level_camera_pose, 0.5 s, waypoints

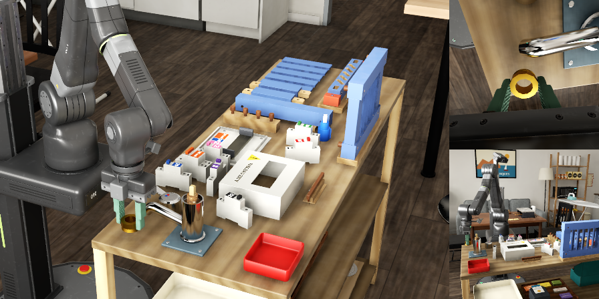R -189 876 1312, 0 100 1, 88 0 -47, 41. Base. Camera 1773, 1 47 88, 100 -2 0
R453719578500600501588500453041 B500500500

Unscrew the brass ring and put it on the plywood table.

R453726578500600500588500453053
